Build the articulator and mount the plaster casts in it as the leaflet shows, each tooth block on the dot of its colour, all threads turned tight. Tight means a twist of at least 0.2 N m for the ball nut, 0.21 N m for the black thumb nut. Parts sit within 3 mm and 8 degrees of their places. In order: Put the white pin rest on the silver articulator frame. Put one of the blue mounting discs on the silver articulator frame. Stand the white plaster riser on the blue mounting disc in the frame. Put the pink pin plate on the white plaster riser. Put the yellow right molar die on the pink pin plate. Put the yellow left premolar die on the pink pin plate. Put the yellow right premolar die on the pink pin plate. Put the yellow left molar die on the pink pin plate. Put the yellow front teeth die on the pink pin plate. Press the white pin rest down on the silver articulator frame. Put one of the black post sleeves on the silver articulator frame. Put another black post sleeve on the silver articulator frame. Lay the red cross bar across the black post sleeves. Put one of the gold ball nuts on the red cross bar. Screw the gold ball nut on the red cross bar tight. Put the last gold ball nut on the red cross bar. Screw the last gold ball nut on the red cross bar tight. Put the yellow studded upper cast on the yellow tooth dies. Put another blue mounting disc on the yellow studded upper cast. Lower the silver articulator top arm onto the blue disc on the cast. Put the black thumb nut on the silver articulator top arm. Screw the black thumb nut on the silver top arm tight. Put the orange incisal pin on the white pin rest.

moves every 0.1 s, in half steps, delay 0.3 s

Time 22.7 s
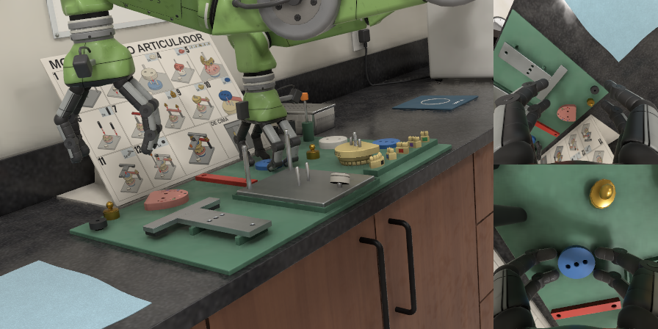C514 R500577551500600500556500417051t518467632i518534632m482534632r482467632e571496527 L446543474500600500400500504083t518550646i518450646m482450646r482550646e517500450

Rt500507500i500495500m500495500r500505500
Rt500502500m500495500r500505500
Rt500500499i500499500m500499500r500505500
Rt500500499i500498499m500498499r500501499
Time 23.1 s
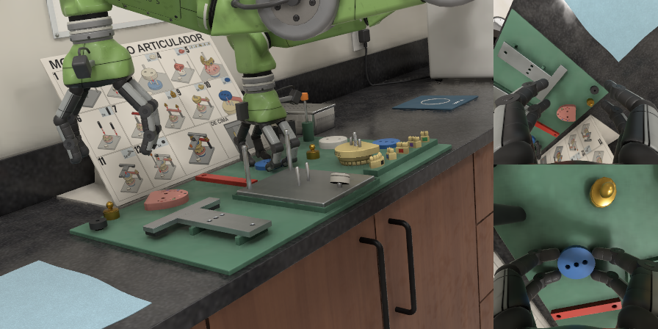C514 R499578551500600500555500417041t518472631i518529631m482529631r482471631e571496527 L446543474500600500400500504083t518550646i518450646m482450646r482550646e517500450

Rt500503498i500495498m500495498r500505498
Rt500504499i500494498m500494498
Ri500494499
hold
